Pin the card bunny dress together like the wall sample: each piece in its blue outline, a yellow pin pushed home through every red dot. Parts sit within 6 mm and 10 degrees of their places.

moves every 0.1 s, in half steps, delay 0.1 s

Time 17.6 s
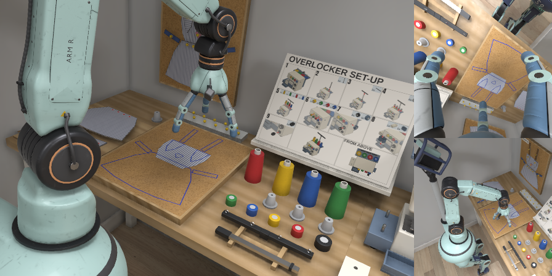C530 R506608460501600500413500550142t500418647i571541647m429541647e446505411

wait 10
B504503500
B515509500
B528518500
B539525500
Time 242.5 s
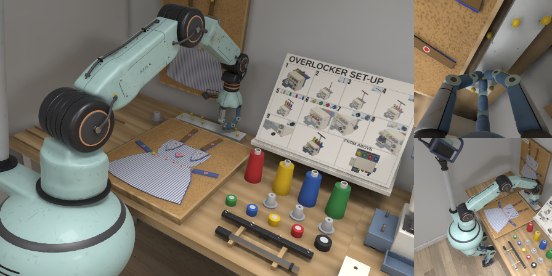C530 R529660560500600500551500586004t500491645i509506646m491505646e484557497

R500484500
R500492500
hold
hold
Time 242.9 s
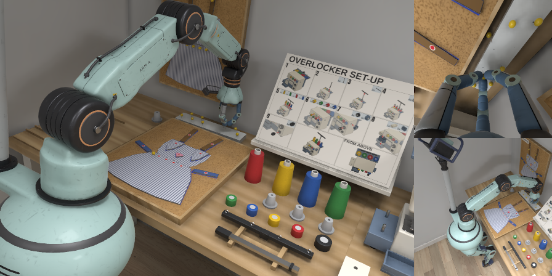C530 R529657560500600500551500586004t500491645i509506646m491505646e483556497

hold
R488490483
R474482465
R460484444503500500500
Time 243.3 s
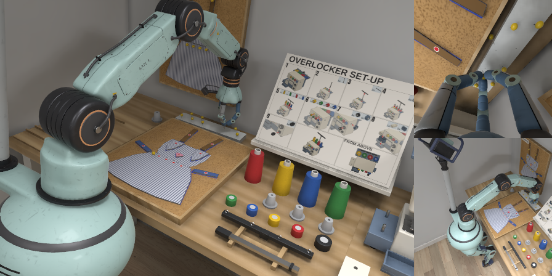C530 R527655556500600500551500586004t500491645i509506646m491505646e482550495

R447494428
R443498420503500500500t500509495i483493489m518493489
R441500419t500511494i481492488m520492487
R441500419501500498500t500513493i479491486m522490485
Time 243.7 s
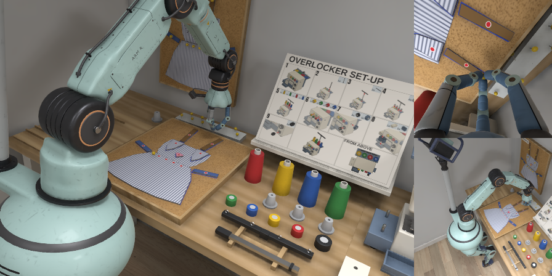C530 R515654540501600503551497586004t500491645i509506646m491505646e475535485

R439500418t500511494i481492488m520491487
R439500418502500501500t500509496i483493490m518493489
R441502419502500501500t500508496i484493490m517493490
R441502419
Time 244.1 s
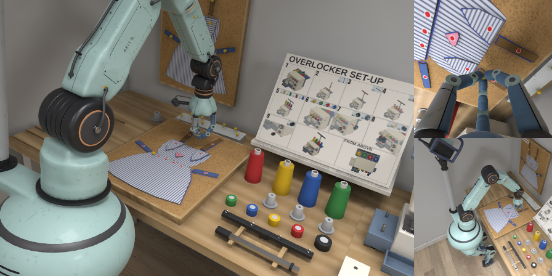C530 R502654522502600505551495586004t500491646i509506646m491505646e468524476

R441500419500502500500t500510494i482492489m519492488
R443500420503500500500t500509496i484494491m517493490
R445502424t500510494i482492489m519492488
R455500440500500500500t500508496i484493491m517493490
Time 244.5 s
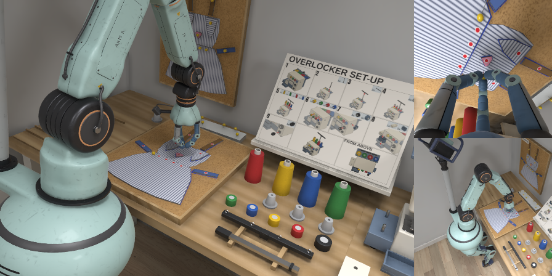C530 R489654505502600507551493586004t500491646i509506646m491505646e461516467

R471500460
R486500479
Ri483493490
hold
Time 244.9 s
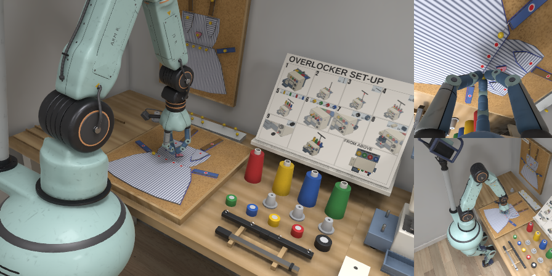C530 R485654499502600507551493586004t500491646i510506646m491505646e459514464

hold
hold
R500508500497502500500
R499516502496502499500
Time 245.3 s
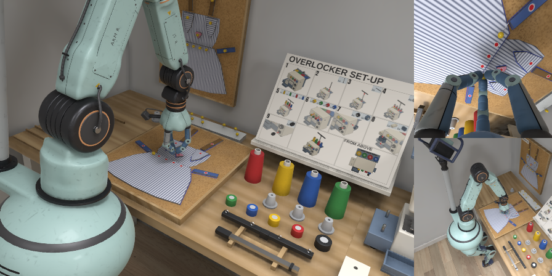C530 R485655499502600506552494585004t500491646i510506646m491505646e460515465

R499518502
R500514500
R498510499
R500506500
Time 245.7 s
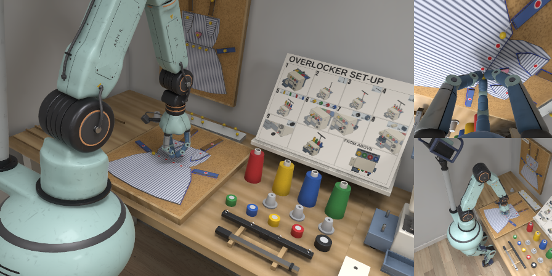C530 R485658499503600504552495585004t500491646i510506646m491505646e461516467

R500504500
hold
R500500500
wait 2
R500502500
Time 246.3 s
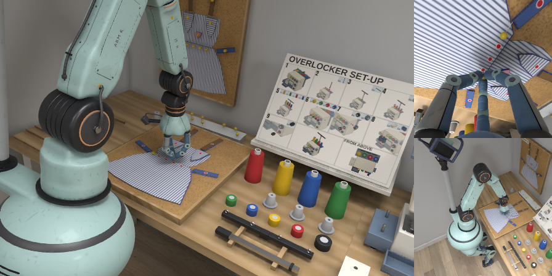C530 R485659499503600504552495585004t500491646i510506646m491505646e462517468

R500504500
R500506500
R500506500
R500506500
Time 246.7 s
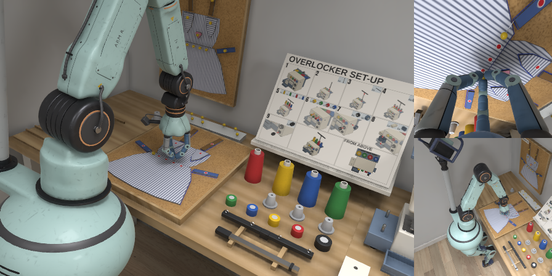C530 R485660499503600504552495585004t500491646i510506646m491505646e462517469

R500508500
R500508500
R500506500
hold
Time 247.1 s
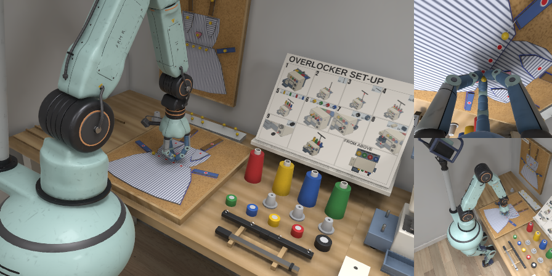C530 R485661499503600504552495585004t500491646i510506646m491505646e463518470

hold
hold
R500498500
R500496500
R500494500
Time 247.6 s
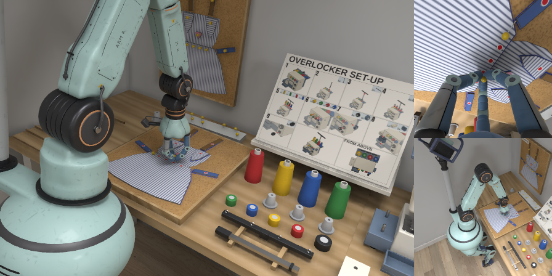C530 R485661499503600504552495585004t500491646i510506646m491505646e463518469

R500490503
R505484509
R511480519
R523482533
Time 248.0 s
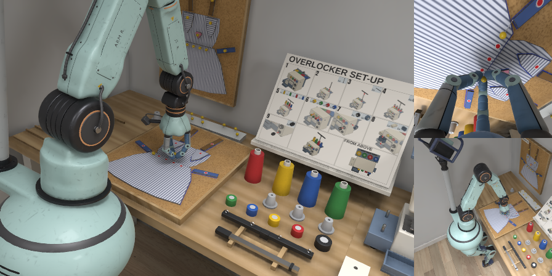C530 R486658501503600504552495585004t500491646i510506646m491505646e462517468

R535486547
R541494555m517494490
R546500558
R546500561
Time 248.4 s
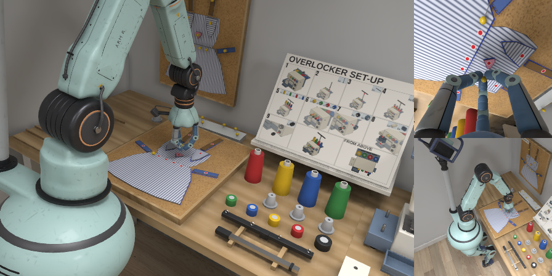C530 R493656511502600504552495585004t500491646i510506646m491505646e465520472

R546500561
R546500561
R546500561
R546500561
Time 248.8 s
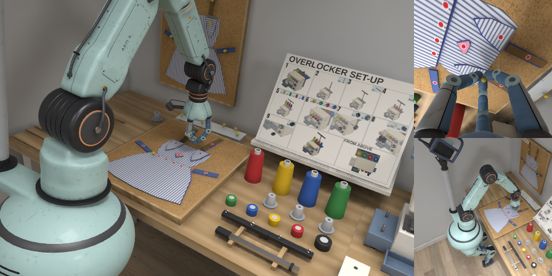C530 R503656524502600504552495585004t500491646i510506646m491505646e470526479

R546500561
R548500562
R548500562
R548500559m518495490
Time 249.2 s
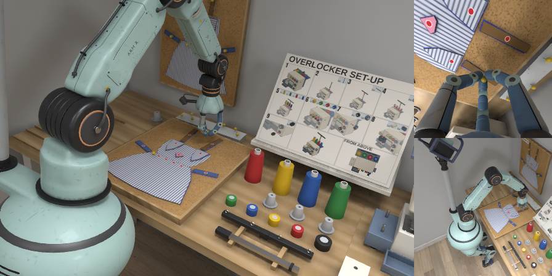C530 R514656538502600504552495585004t500491646i510506646m491505646e475535485

R546502558
R543504559
R540506556
R533512546t500510495i481491488m519493488
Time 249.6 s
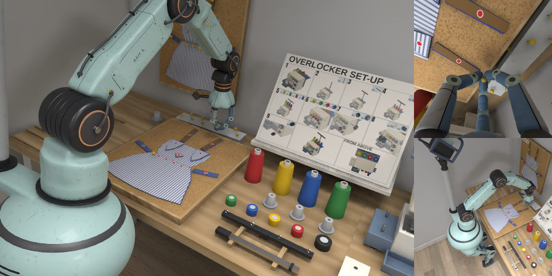C530 R523656551502600504552496585004t500492646i510506646m491506646e480545492

R525518537t500508496i483492490m517494490
R518520529
R514518524
R509510515
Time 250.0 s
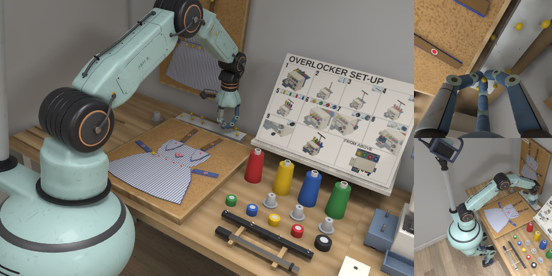C530 R529660558502600504552495585004t500492646i510506646m491506646e483554496

hold
R500500500
hold
R500500500
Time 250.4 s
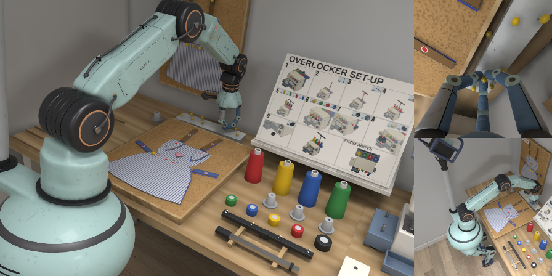C530 R529661560503600504552495585004t500492646i510506646m491506646e483554496

hold
hold
R498504499
R498508499
R498508499
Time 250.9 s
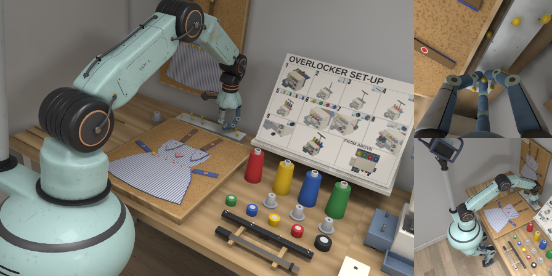C530 R529661559503600504552495585004t500492646i510506646m491506646e483555496

R500506500
R500504500
R500504500
hold
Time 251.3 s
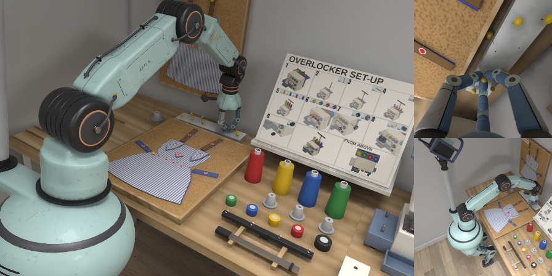C530 R529662559503600504552495585004t500492646i510506646m491506646e483555496

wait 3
R501502498
R501504498
R500504500
Rt500507496i482492489
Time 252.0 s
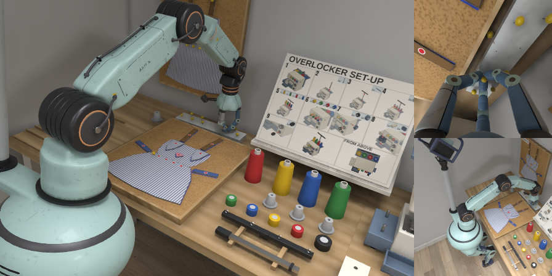C530 R529663559503600504552495585004t500492646i510506646m492506646e483555497

Rt500509495i480491487m519493488
Rt500511494i479490486m521492487
Rt500512493i477489484m523491485
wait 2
R498502499t500506497i483493489m517494490
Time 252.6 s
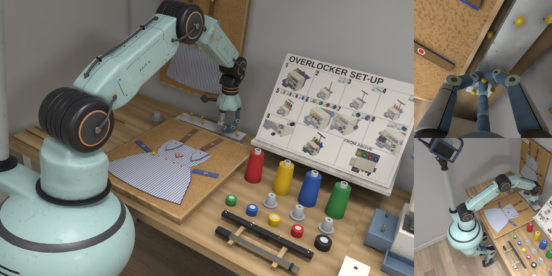C530 R529663559503600504552495585003t500492645i509506646m492505646e483555497

hold
R499502502t500508496i481492488m519493489
R499502502t500510494i479491486m521492487
Rt500512493i477489484m523491485
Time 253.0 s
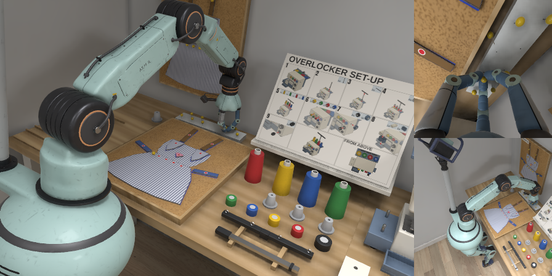C530 R529663559503600504552495585003t500492645i509506645m492505646e483555497

hold
Rt500506497i483492490m517494490
hold
hold
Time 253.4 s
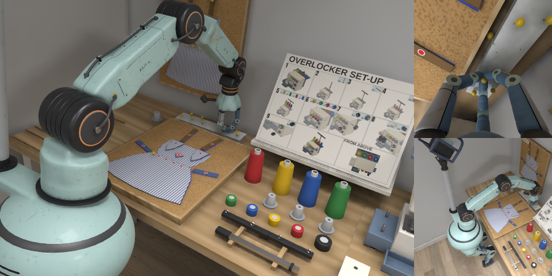C530 R529663559503600504552495585003t500492645i509506645m492505646e483555497

R500498500
R500496500
R500490500
R500488500
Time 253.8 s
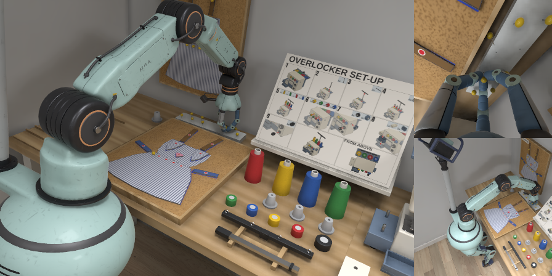C530 R529663559503600504552495585003t500492645i509506645m492505646e483555496

R500492500
hold
hold
R499504502
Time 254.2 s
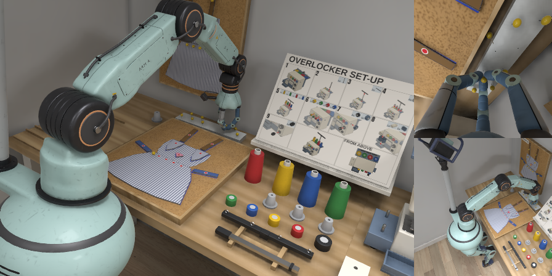C530 R529661559503600504552495585003t500492645i509506645m492505646e483554496

R497506500
R497506500
R500506500
R500504500
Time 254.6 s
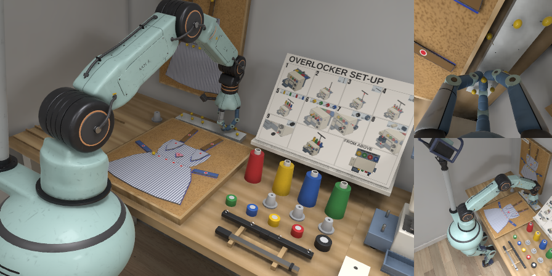C530 R528662559503600504552495585003t500492645i509506645m492505646e483555496

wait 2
R500502500
hold
R500504500
hold
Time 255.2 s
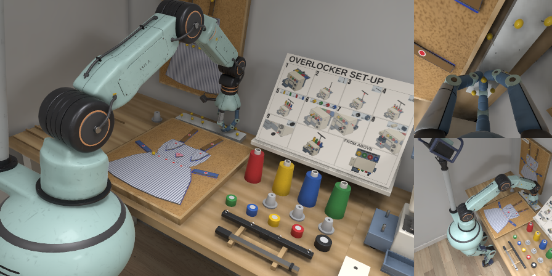C530 R528663560503600504552495585003t500492645i509506645m492505646e483555497

hold
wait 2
R500502500
R502504501
hold
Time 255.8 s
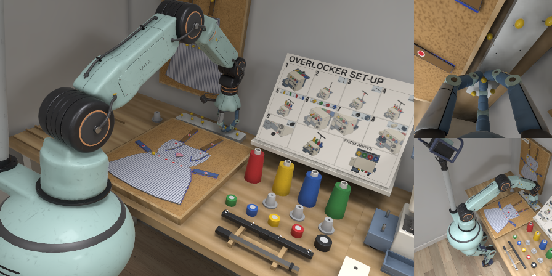C530 R529664560503600504552495585003t500492645i509506645m492505646e483556497

hold
hold
R500502500
R500504500
R500506500
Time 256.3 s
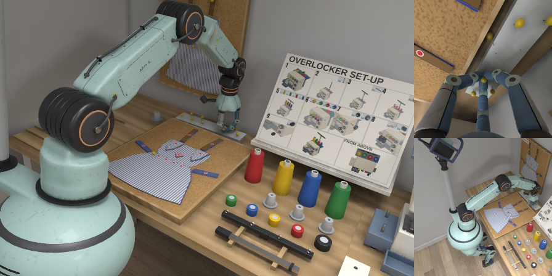C530 R529664560503600504552495585003t500492645i509506645m492505646e483556497

R501506498
hold
hold
hold
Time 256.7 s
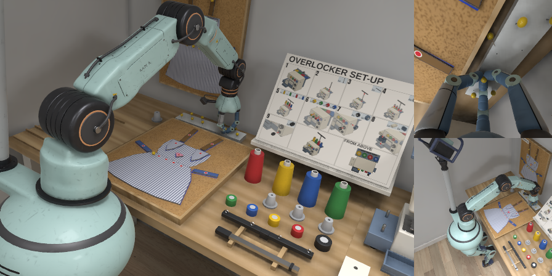C530 R529665559503600504552495585003t500492645i509506645m492505646e484556497

Rt500503498i491496495m509497495
Rt500501500i499500500m501500500
Rt500498500i502501500m498501500
Rt500496500i503502500m497502500
Rt500493500i504503500m495503500
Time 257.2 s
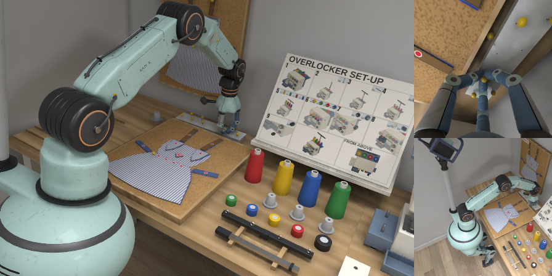C530 R529665559503600504552495585007t500490646i511507646m490506647e484556497

Ri505503500m495503499
Rt500496501i502501501m496502500
Rt500498501m498501500
R502498501498500503500
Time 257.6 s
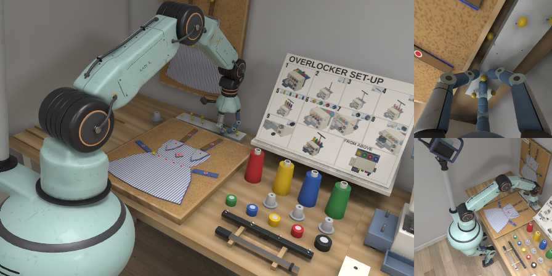C530 R529665559503600504552495585018t500484646i515509646m485509646e484556497

R503494502494500505500i500499500
R503492502492500504500
R502492501
hold
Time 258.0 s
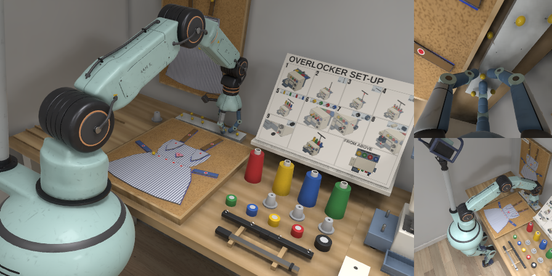C530 R529664560500600500552500585019t500483647i515508647m485509646e484559498

R500498500
hold
hold
Rt500505500i496498500m504498500
hold
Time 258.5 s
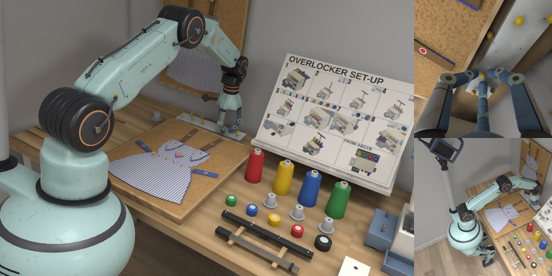C530 R529663560500600500552500585017t500484647i514508647m485509646e484559498

Rt500505500i496498500m504497500
Rt500505500i495497500m504497500
Rt500505500m504497500
Rt500505500i495497500m504498500
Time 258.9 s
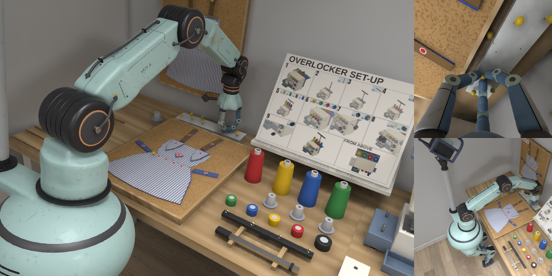C530 R529663560500600500552500585007t500490647i510506647m489506647e484559498

Rt500505497i493496496m506496496
Rt500514491i481489486m518490487
Rt500522484i472484476m528484477
Rt500524483i471483474m529484475
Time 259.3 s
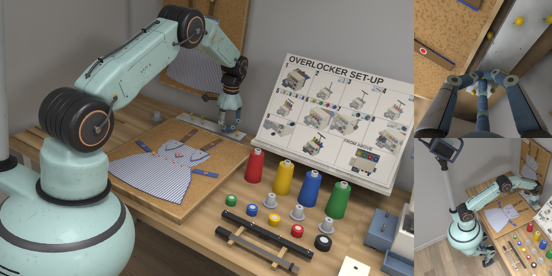C530 R529663560500600500552500585003t500492646i508505646m491505646e484559498

Rt500523484i471484475m528484476
Rt500517489i474486479m525486480
Rt500514491i477487481m523487481
Rt500510494i482489486m518490487
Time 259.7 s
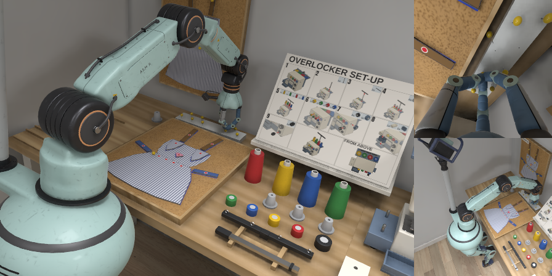C530 R529662560500600501552499585000t500498642i506504645m494504644e484558498

Rt500506497i486491490m513492491
Rt500497502i496496498m503498499
hold
Ri496496498
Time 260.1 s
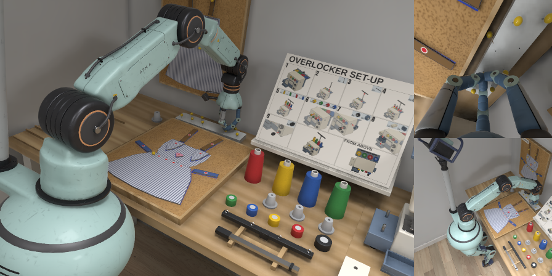C530 R529662560500600500552499585000t500495644i507504645m493504645e484558498

R498504499t500497501i498499498m501500499
Rt500492502i503502500m496503501
R500504500t500489503i507504501m492505502
Rt500490502i508504501m492505502
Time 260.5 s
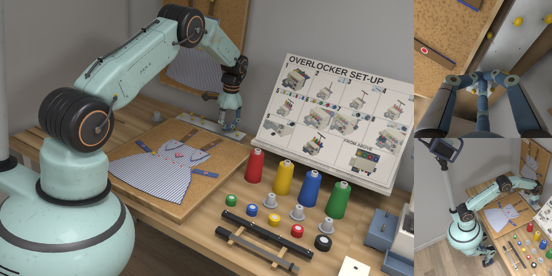C530 R529663560500600500552500585007t500488646i509506645m490506645e484558498

R500504500i506504502m493504502
R498504499t500498500i503502501m497501501
Rm499500500
hold
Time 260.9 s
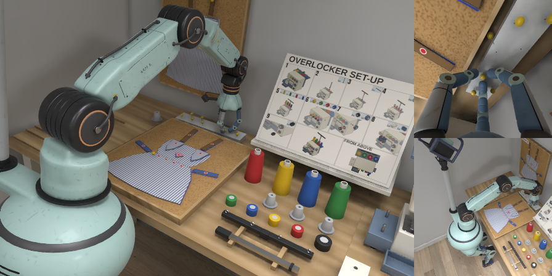C530 R529663560500600500552500585019t500482647i515509647m485509647e484559498

Rm501500500
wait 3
R499502502t500505500i495497500m505497500
hold
Rt500505500m505497500
Rt500505500i495497500m505497500
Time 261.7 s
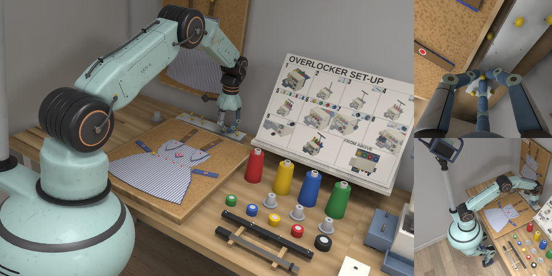C530 R529664560500600500552500585010t500487647i511507647m489506647e484559498

Rt500505500i495497500m503498500
Rt500503498i495497497m505497497
Rt500509494i487492491m513492491
Rt500515491i480488485m521488485
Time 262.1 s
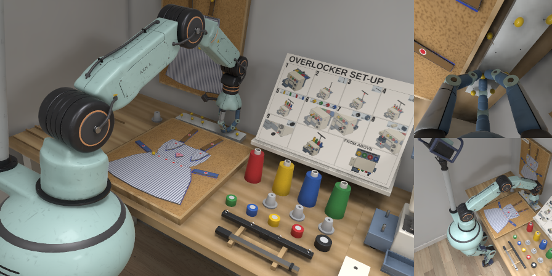C530 R529663560500600500552500585006t500489646i510506647m490505647e484559498

Rt500516490i479488484m522488484
Ri479489485
Rt500515491
Ri480489486
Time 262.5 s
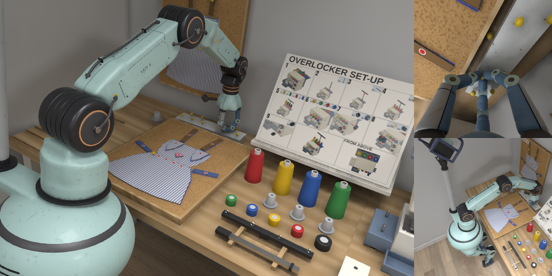C530 R529664560500600500552500585004t500490645i509505646m491505646e484559498

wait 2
R500498500
R500494500
R500492500
R500494500
